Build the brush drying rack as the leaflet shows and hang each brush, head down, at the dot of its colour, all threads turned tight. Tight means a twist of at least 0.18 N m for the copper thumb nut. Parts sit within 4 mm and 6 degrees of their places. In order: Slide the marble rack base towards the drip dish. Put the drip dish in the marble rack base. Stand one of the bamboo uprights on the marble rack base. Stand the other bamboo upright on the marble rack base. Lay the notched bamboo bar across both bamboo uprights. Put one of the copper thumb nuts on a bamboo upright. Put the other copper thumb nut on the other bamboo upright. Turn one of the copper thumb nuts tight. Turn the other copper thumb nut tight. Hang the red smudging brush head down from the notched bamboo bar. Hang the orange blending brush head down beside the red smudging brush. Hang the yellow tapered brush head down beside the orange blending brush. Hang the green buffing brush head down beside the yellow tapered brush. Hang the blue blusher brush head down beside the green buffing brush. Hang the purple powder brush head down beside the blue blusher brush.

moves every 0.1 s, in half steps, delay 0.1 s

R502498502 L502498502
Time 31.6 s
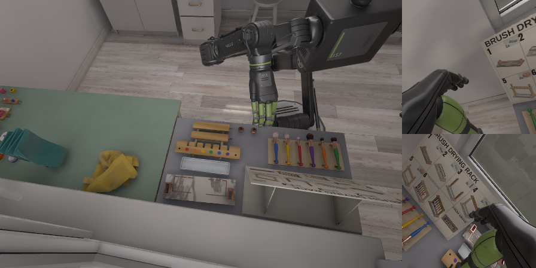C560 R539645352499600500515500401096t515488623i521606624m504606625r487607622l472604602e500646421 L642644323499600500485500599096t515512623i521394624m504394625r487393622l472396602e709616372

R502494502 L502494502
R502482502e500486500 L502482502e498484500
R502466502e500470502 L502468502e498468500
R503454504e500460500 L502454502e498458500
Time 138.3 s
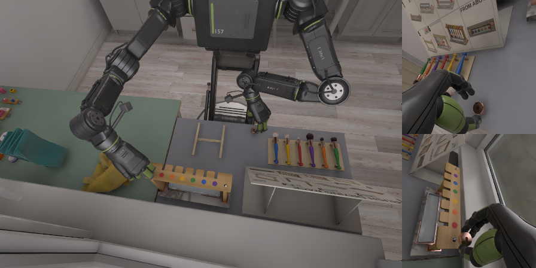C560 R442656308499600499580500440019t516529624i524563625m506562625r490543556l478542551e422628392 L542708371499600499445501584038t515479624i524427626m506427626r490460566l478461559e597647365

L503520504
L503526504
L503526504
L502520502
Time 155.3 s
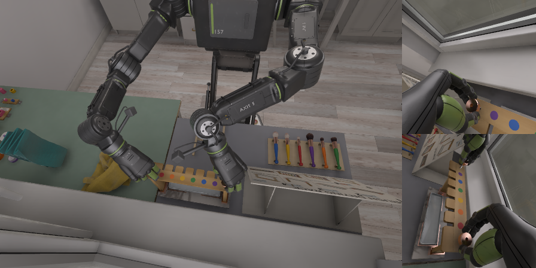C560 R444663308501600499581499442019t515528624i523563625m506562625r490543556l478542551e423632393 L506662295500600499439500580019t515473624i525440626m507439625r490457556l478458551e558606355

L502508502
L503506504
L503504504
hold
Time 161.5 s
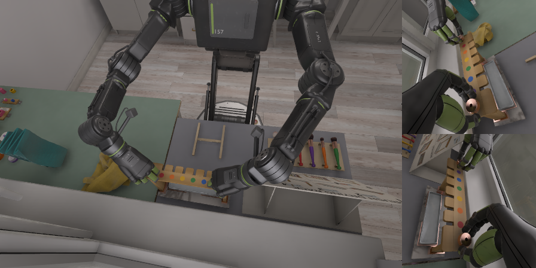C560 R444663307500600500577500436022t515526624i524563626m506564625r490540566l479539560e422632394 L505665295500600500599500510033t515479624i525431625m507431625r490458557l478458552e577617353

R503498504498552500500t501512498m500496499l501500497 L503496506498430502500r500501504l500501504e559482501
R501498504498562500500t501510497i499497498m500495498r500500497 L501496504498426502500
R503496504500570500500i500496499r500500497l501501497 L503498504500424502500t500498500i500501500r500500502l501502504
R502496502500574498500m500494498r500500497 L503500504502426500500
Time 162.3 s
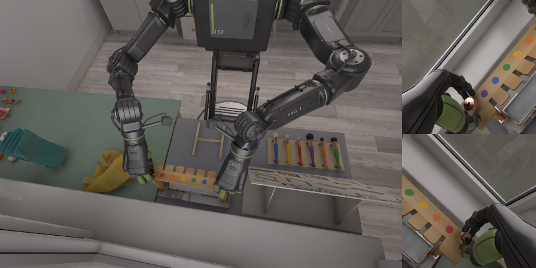C560 R444663308500600499482499402020t515529624i524564625m506563625r491540559l479540553e418637399 L505665296500600500533500594033t515477625i524429626m507429625r490459564l479461559e583608353

R502500502502590500500i499495499l500501498 L502500502500412500500
R502498502500590500500 L502496502500412500500r500501501
R502498502500590500500r499501499l500501499e561488452 L502498502500412500500e412502505
R502498502502590500500 L502498502500410500500
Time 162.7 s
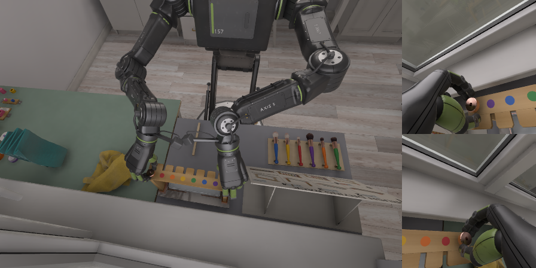C560 R444664308500600499431500428019t515529624i524564625m507563625r491541557l479541552e425638393 L505665295499600500476500597033t515477625i524429626m506429625r490460566l479461559e572608353

R500496502502584500500 L502496502500428500500
R501496504500572500500t503513496r500502499 L501500506500464500500
R503496506500550502500
R505496503500524502500 L505498503500498500500
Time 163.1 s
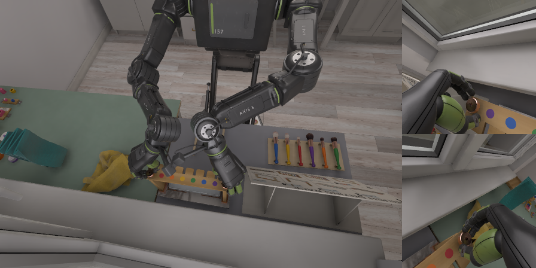C560 R443664308501600499403500478019t515529624i524564625m507563625r490543556l478541551e439634384 L505665295499600499439500579033t515477625i524429626m506429625r490460566l479461559e558609354

hold
hold
hold
hold
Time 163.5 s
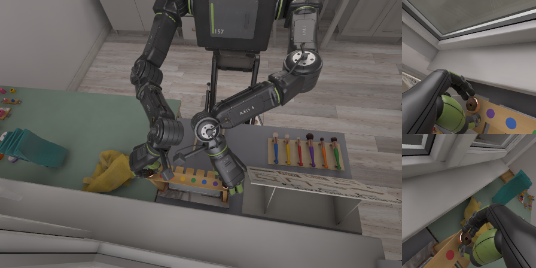C560 R444664308500600499401500484019t516530624i524564625m507563625r490543556l478541551e443633383 L506665296499600499439500579033t515477625i524429626m506429625r490460566l479461559e558610355

R501496504t501511498i499495499m499494498 L502496500t500494500i500506500m500505500
R501494504500498500500t500504499i500498499m500498499 L500494500m500510500
R503494504500484500500t500499500i500501500m500501500 Lt500494500i500506500m500505500
R503496504500468500500t500497500i500503500m501503500 L500496502500502500500t500495500i500506500m500505500
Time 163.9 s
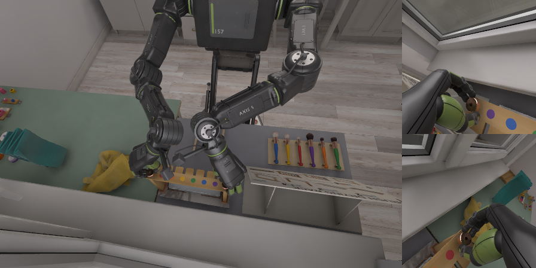C560 R444663308500600499402500478021t516528624i524565625m506564625r490543556l478541551e441634384 L505665295499600500439500579023t515473625i524434626m506436626r490460566l479461559e557609355

R501498504500454500500t500496500i500505500m500505500 L503498504500516500500t500496499i500502499m500501499
R500498502500440500500t499495500i500506500m500507500r500499502l500499503 L503498504500532500500t501491497i499504498m500504498r500500498l500500499
R503498504500426500500i500503500r500498506e439508536 L504498501500554500500t501489497i499504498m500504498r500500497l501500497e553492490
R503498504500418500500m500503500r500498504l501497504 L502498500500572500500t500490497i499505499
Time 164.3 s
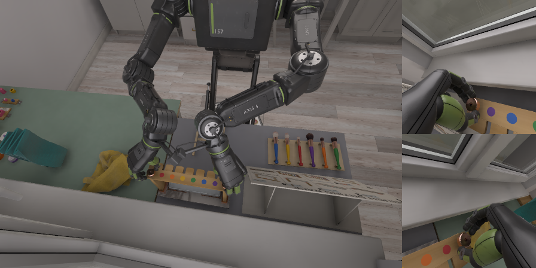C560 R444663308500600500421500439033t515523624i524571625m507571625r490542558l478541553e430636390 L505665295500600500459500591020t516471624i524435625m506436625r490460564l479461558e564608353

R503498504500416500500r500497504l501499504 L502498502500582500500t499490497i499506498m500505498r500500497l501499497
R503498504500416498500m500499500r500498504l500500503 L503498504500586502500r500500497e574500497
R501498504500414498500l500500503 L502498502500590502500t499489497i499507498m500506498l500500498
R498498502500414498500 L502498502500590500500t499487496m500506498r500500497l500500498
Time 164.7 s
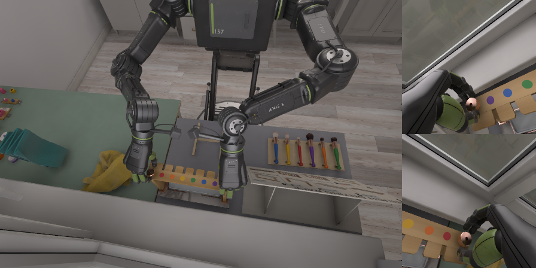C560 R444663308500600500473500404033t515522624i524571625m507571625r490539564l478539557e418637399 L505665295500600499522501597019t516471624i524436625m506437625r490460561l479460555e581608353

R500498502500420498500r500500502l500500502 L500498502500584500500t499486496i499507498l500500498e539514502
R498498502498426500500r500501501 L500498500502578502500r500499497l500499498e523508503
R498496502498430500500r500501501 L500498500502576502500t499489497i499506499m500505498l500499498
R500498502500430500500r500501501 L502498502500576500500t499487497i499507499m500506498
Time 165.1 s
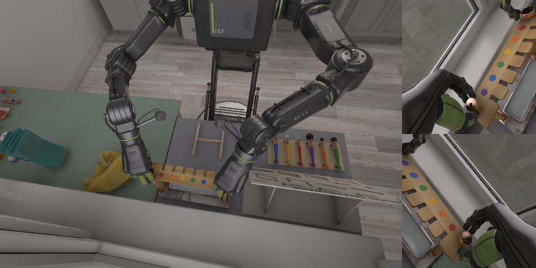C560 R443663308500600500530500405033t515522624i524571625m507570625r490540565l478539559e415636401 L505665295500600500574500568019t516470624i524436625m506437625r490459558l479460552e587611353

R502498502500428500500l501500500 L503498504498576500500t499486496r499499499l500499499
R500498502500426500500 L501498504500578500500t499489497i499506498m500505498l500499499
R501500504500430500500 L502498502500578500500t499491497i499505498
R501498504498454500500 L500498502500572500500t499490497r500499499
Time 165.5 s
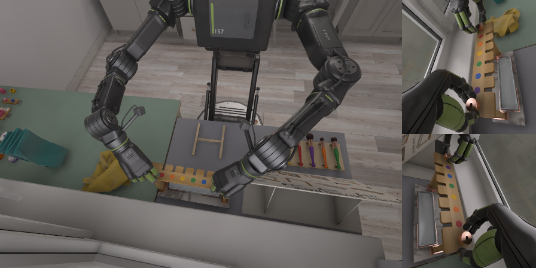C560 R444664308500600500575500434033t515522624i524571625m507570625r490540566l479539559e420632395 L505665295500600500599500517019t515471624i524436625m506437625r490459557l478458551e579617353

R501498504498482500500 L501496504498560500500t500487496i499506498
L501496506498538500500t499488497i499505499r500498499
L503496506498516500500t499490498i499504499m500504499
hold
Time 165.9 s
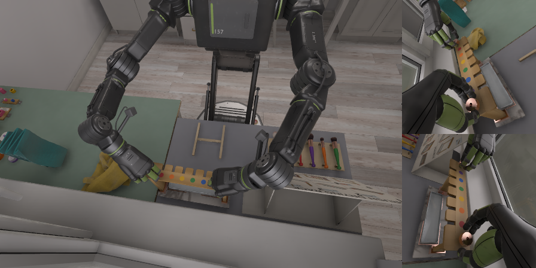C560 R443664309501600499580499441033t515522624i524571625m507570625r490540566l479539559e421631394 L505665295500600500599500488019t515471624i524436625m506437625r490457556l478458551e567617353

L505496503500500500500i499505499
hold
hold
R502496502
hold
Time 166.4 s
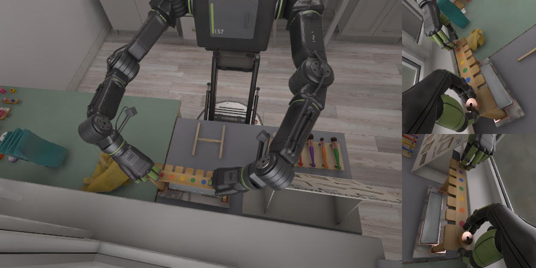C560 R443664308500600499580499440033t515522624i524571625m507570625r490540566l479539559e421631394 L505665295500600500599500487020t515471624i524436626m506436625r490457556l478458551e566617353

L503498506
L503496506
L503496506
hold
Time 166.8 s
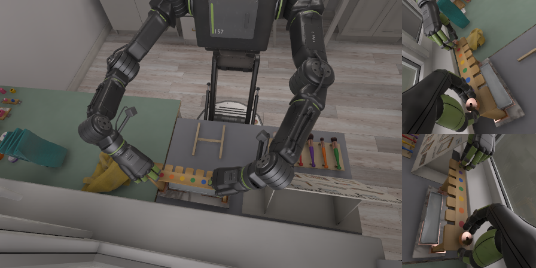C560 R443664308500600499580499440033t515522624i524571625m507570625r490540566l479539559e421631394 L505665295500600500599500487020t515471624i524436626m506436625r490457556l478458551e567617353

hold
R502498502t500510500i500491500m500495500 Lt499494498i500503499m500503499
R504498499i500490500 L503494506500498500500t500499500i500501500m500501500
R504496497t500505500i500495500m500495500 L503494506500484500500t500502500i500498500m500498500
R502496500500502502500t500499500m500495500 L503496504500468500500t500504500i500496500m500496500e548498497
R505496503500516500500t500503499i499497499m500499499 L505498505500452500500t500506500i500493500m500493500r500501501l500501501
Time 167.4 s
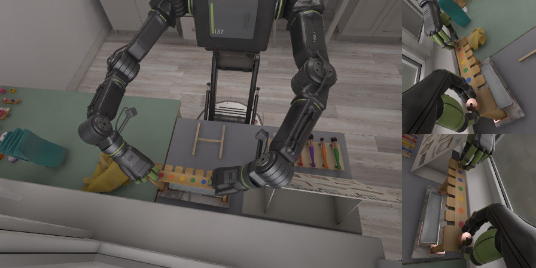C560 R443664308500600499580499440023t515528625i524565626m507566626r490540566l479539559e422631393 L505664295500600500600500495023t515473625i524434626m506435626r490457556l478458551e573617353

R505496503500532500500t501510498i499494499m500497499r500500498l500500499 L505498505500440500500r500501502
R501498504500548500500t501514496i499494498m500497498r500500497l500500497 L503498506498432500500t500502500i500497500m500497500r500502506l501502505
R501496504500560500500t501512497 L501498504498426500500r500501504l501501504
R501496504500568500500t502511497i499494498m499495498r500500497 L501498504500426502500r500501506
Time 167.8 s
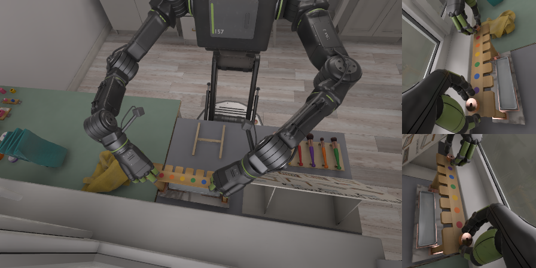C560 R444664308500600500565500424020t514529624i524563626m507566625r490540564l479540558e418633397 L505664295501600499594500534034t515477625i524429626m506429626r490458558l478460553e584615353

R502496502500572498500m499494498r500500497l501501498e486504516 L501498504500426502500r500501505l501501503
R504496501500578498500t503510498i499494499l501501498 L501498504500424502500r500502503e491488497
R504496501500582500500r500500497l500501498 L502498502500418500500r500500502l500501503
R504498501500586500500t504512497i499493498m500494498l500500498 L502500502500414500500r500500501
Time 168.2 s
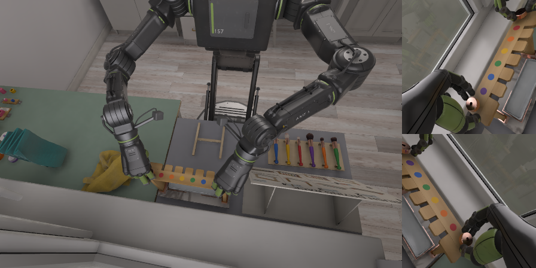C560 R444664308500600500509500400020t514529624i524563625m506565625r490540561l479540555e415636401 L505664296500600500556500583033t515477625i524429626m506429626r490460565l479461558e586609353

R502496502500590500500t504514496m500494498r500501497l500500498 L500494500498412500500
R502496502500590500500t504515496i498492498m500493498l500501498 L502498500500410500500
R502496500500590500500l500501498 L502498502500410500500e419498500
R500496500500590502500r499501498 L502498502500412500500
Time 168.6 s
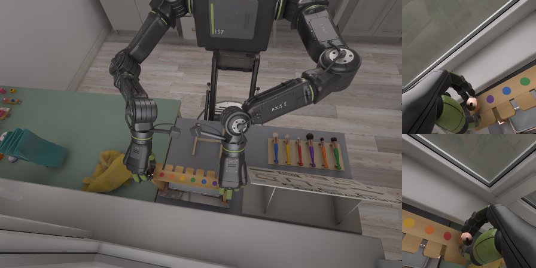C560 R444664308501600499445500416019t515530624i524563626m506565625r491541558l479541552e424636394 L505664295500600500494500600033t515477625i524429626m506429626r490460566l478462559e573608353

R500496502502590502500 L500498502500412500500
R501498504502586500500 L501500504500426500500
R503498504500574500500r500502499 L503498506500460498500
R503498504500554502500
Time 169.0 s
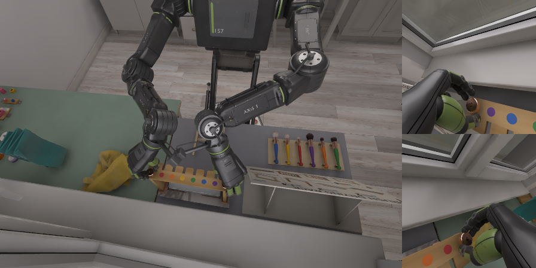C560 R443664308501600499406500467019t515530625i524563626m506565625r490542556l478542551e439634385 L505665295499600499441500580033t515477625i524429626m506429626r490460566l478462559e558610354

R503496504500526502500t502513496m500495497 L505498503500498500500
Rt502511497i499493498m500496498
hold
hold
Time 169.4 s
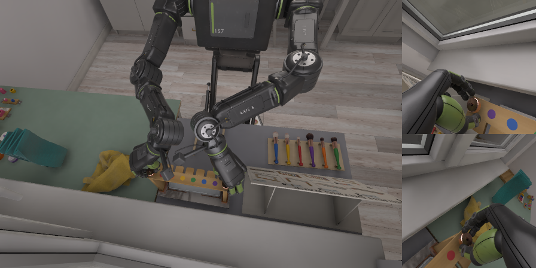C560 R444664308500600499401500484020t515529624i524563626m506565625r490543556l478542551e442633383 L506665296500600500439500579033t515477625i524429626m506429626r490460566l478462559e558610355

hold
hold
L500498500
hold
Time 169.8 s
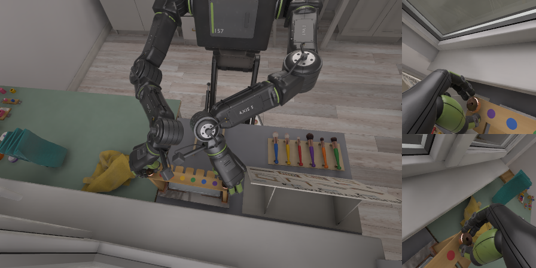C560 R444664308500600500401500484020t515529624i524563626m506565625r490543556l478542551e442633383 L505665296500600500439500579033t515477625i524429626m506429626r490460566l478462559e557610355

hold
L502498502
hold
Rt502509498i499494498m500496499 Lt500496500i500505500m500504500
Rt501504499i499498499m500499499 Lt500494500i500506500m500506500
R503494504t500499500i500501500m500501500 L502496502i500506500
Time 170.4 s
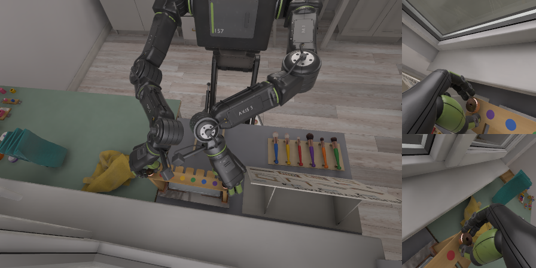C560 R444664308500600500401500483020t515529624i524563626m506565625r490543556l478542551e442633383 L505665295500600500439500579032t515476625i524430626m506430626r490460566l478462559e557610355

R503494504500488500500t500497500i500503500m500503500e488494500 Lt500495500i499506500m500506500
R502494502500472500500t500496500i500505500m500505500 L502496502500502502500t500499499i499502499m500501499
R499496504500456500500t500494500i500508500m500506500r500498504l500499502 L503498504500514502500t500493498i499503499m500503498r500500499
R501498504500442498500t500496500i500506500m500503500l500498505 L503498504498528500500t501487496i499505498m500505497r500500497l501499498
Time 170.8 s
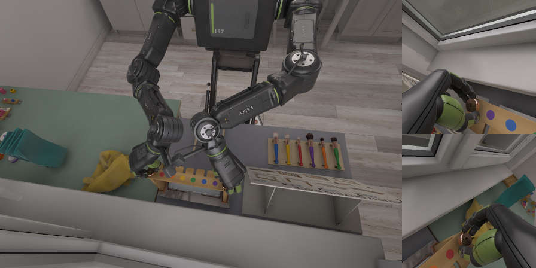C560 R444663308500600500404500474026t515526625i524566626m506568625r490543556l478542551e439633384 L505665295499600500439500580022t515473625i524436626m506435626r490460566l478462559e557610355

R503498504500428498500i500503500r500498507l500499504 L504498501498548500500t501485496i499507498m500506498l501499497
R502496502500420500500i499500500r500500504 L502498502500568500500m500506498r500500497
R503498504500416500500r500500504l500500502 L502498502502582500500r500500497l501500498
R503498504500414500500r500500502 L502498502500586500500r500500497l500500498
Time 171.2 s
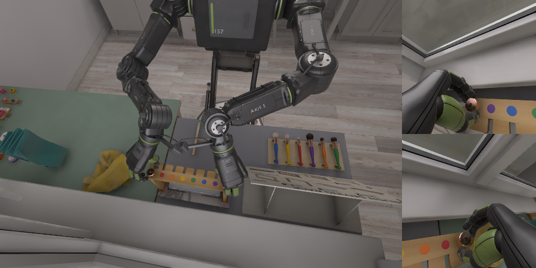C560 R443663308500600500429500429034t514523625i524572626m506571625r490541562l478540556e427636392 L505665295499600499470501596020t516471624i523436625m506435625r490460563l479461556e569610353

R500498502500414500500r500500502e453496537 L504498501500590502500r500500497l500500498e569488502
R500498502500416498500r500500502l501500502 L503498504500590502500
R498498502500420498500 L502498502500586500500t500487496r500499497l500499498
R498498500498426498500r500499501 L502498502500580500500e527510502
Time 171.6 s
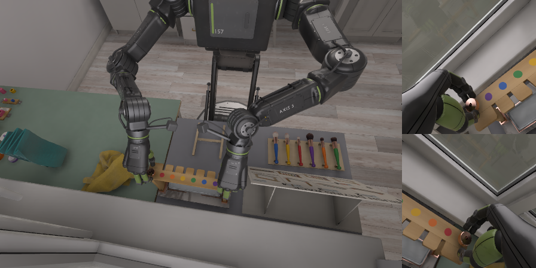C560 R444663308500600501486500401034t514522625i523571626m506571625r490541565l478540558e416636400 L505665295500600500536501593020t516471624i523436625m506435625r490460560l479461554e584609353

R500498500498428498500l500499501 L502498502500576502500t499489497i500506498m500505498l500499498
R500498502500430500500 L500498502500574502500t499488497m500506498r500499498
R500498502500430500500 L500498502500572500500t499490497m500505498l500499499
R500498502500428500500 L502498502498576500500t499491498i499504499r499499499l500499499
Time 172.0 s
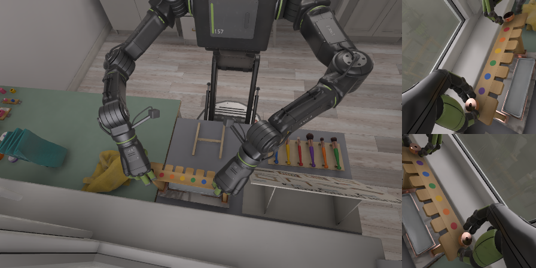C560 R444664308500600500540500408034t514522625i523571626m506571625r490540566l478539559e415634401 L505665295499600500581501559020t515471624i524436625m506435625r490459557l478459552e587613353

R501500504498426500500 L502498502498580500500m500504499r499498499
R503498504498446500500 L500498502500574500500
R503498504498476500500 L501496504500566500500
R503498504500494502500 L501496506498546500500t500490497i499505499m500505498
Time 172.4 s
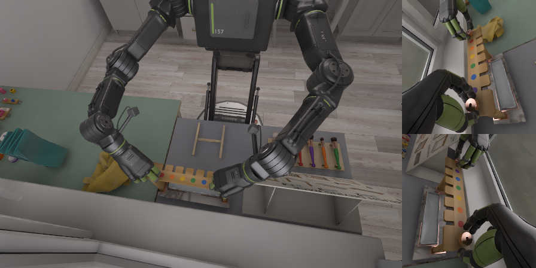C560 R444664308501600500579499438034t514522625i523571626m506571625r490540566l478539559e421631394 L505665295499600500600501508020t515471624i524436625m506435625r490457556l478458551e576618353

R501498504 L501498506498520500500
Lt500491498i499504499
hold
hold
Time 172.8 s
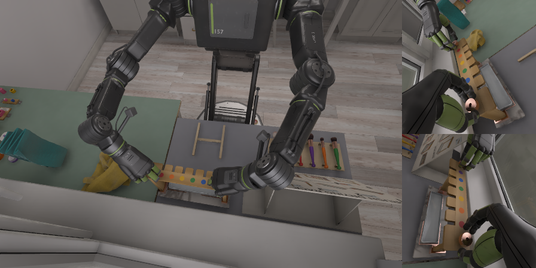C560 R443664308500600500580500440034t514522625i523571626m506571625r490540566l478539559e421630394 L505665295499600500599501487020t515471624i524436625m506435625r490457556l478458551e567617353

hold
hold
R498498502 L503496506
hold
hold
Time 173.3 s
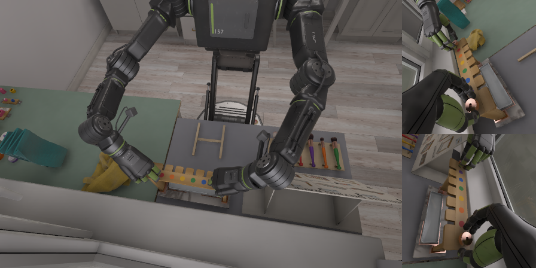C560 R443664308500600500580500440034t514522625i523571626m506571625r490540566l478539559e421630394 L505665295499600500599501487020t515471624i524436625m506435625r490457556l478458551e568617353

Rt501502500i500497500m500499500 Lt499491498m500504499
R504496501t501506500i500494500m500490500 Lt500496499i500502499m500502499
R504496499498500500500i500494500 L503494504500498500500t500501500i500499500m500499500
Rt500505500i500493500m500495500 L503494504500486500500t500503500i500498500m500498500
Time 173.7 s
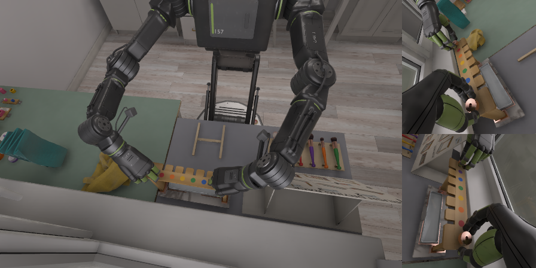C560 R443664308500600500580500440024t515527625i523566626m506564626r490540566l478539559e421630393 L505665295499600500599501488022t515472624i524435625m506435625r490457556l478458551e568617353

R503498504500502500500t500501500i500498500 L503496506500468500500t500504500i500496500m500496500e550500496
R505496503500516500500t500506499i500497499m500498499 L505498505500452500500t500505500i500495500m500495500r500502502l500501502
R505496503500532500500t501511497i500496498m500495498r500500497l501500497 L505498505500440500500r500501504l500501503
R503498504500548500500t501507498i500497499m500497499 L503498504500432500500t500502500r500502507l501502506
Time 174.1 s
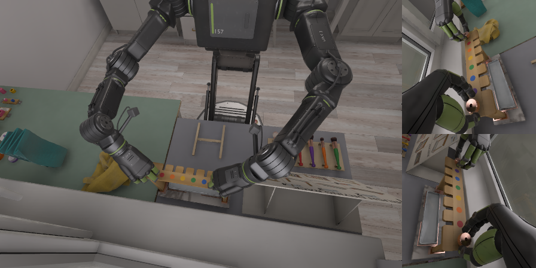C560 R444663308500600500575500434022t515527625i524564626m506564626r490540566l478539559e421631394 L505664295500600500599500515031t515476624i524431625m506430625r490458557l478459552e578617353

R502496502498560498500t501508498i499497499m500496498r500500497 L501498504500426500500i500499500l501501504e539472502
R502496502498568498500t502508498i499496499m500495498r500500497l501501497 L501498504500424502500r500500504l500500503
R502496502500572498500t502509498r500500497 L501498504500426502500r500500502l500500502
R504496501500576500500t502510497i499494498m500494498r500500497 L503500504500424500500r500500502e491488497
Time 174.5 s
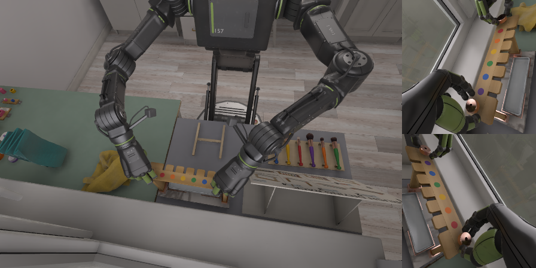C560 R444664308500600499537499407021t514528624i524564625m506563625r490540562l479539555e415634401 L505664295500600499577501564033t515477624i524430625m506429625r490459563l478460557e588611353

R504496501500580500500r500500497l500500498e505500493 L502498502500420500500r500500502
R504496501502584498500t503511497l500500498 L502498500500416502500r500500502l501500501
R502496502500586498500t503513497i499494499m499494498r500501498 L500496500498414500500r500501501
R502496502500590500500t503515496i499493498m499493497l500501499 L502498502500412500500r500501501l501500501
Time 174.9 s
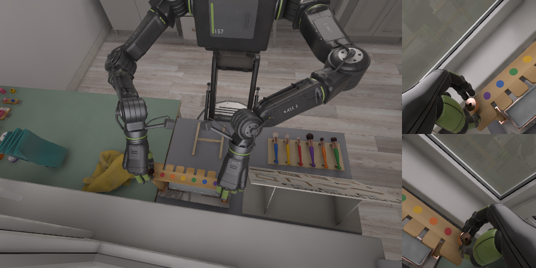C560 R444664308501600499470499405020t515528624i524564625m506563625r491540558l479540553e418635399 L506665295499600499520501598033t515477624i524430625m506429625r490459566l479460559e581608353

R502496502502590500500r499501499l500501499 L502496502500412500500e421496500
R502496502502590500500r499501499 L502498502500412500500
R500496502500590500500m500493498l500501499 L500498502500412500500
R500496502500586500500t503514496r500501499e571480451 L501500504500424500500
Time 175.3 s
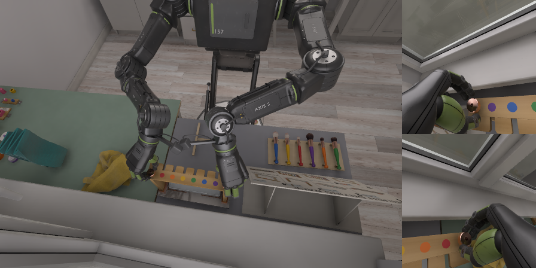C560 R444664308501600499422500438019t515529624i524563625m506563625r490541557l479541552e427636392 L506664295499600499463501593033t515477624i524430625m506429625r490460566l479460559e569608353

R503498504502574500500 L501500504500456500500
R503496504502556502500t503511497i499494498m500495498r500501499 L503498504
R503496504502530502500t503510498i499495499r500501499
R503496504500510500500
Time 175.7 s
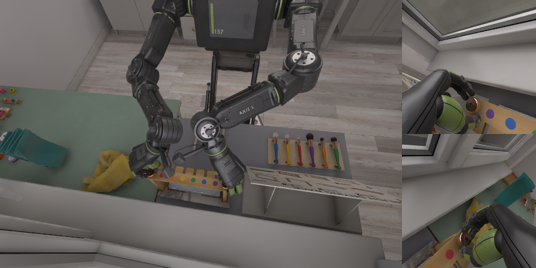C560 R444664308500600499402500482020t515529624i524564625m506562625r490542556l478542551e440632384 L505665296499600499439500579033t515477624i524430625m506429625r490460566l479460559e558609354

hold
Rm500496498r500501500
hold
hold
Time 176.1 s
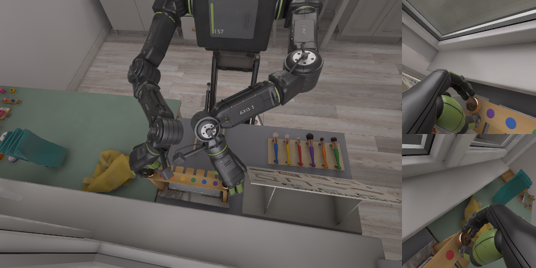C560 R444664308500600499401500484020t516528624i524564626m506562625r490543556l478542551e441632383 L506665296499600499439500579033t515477624i524430625m506429625r490460566l479460559e558609354

L502498500
hold
hold
Rt501509498m500496499 L500496502t500497500i500502500m500503500
R502494502500496500500t501504499i499498499m500498499 Lt500495500i500505500m500505500
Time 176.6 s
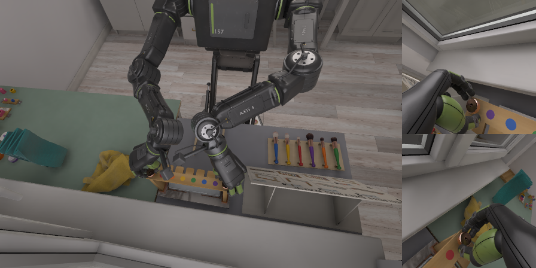C560 R444664308500600499401500484020t516528624i524564626m506562625r490543556l478542551e441632383 L506665295499600499439500579033t515477624i524430625m506429625r490460566l479460559e558609355

R502494502500484500500t500499500i500501500m500501500 Lt500495499i500502500m500503499r500500499
R501494504500470500500t500497500i500503500m500503500 L502498502500502500500t500496500i500504500m500504500r500499500
R501498504500452500500t500496500i500504500m500505500 L501498504500516500500t500496500i500505500m500505500r500499500
R501498504500438500500t500494500i500506500m500507500r500499502l500499502 L503498504500532500500r500500501
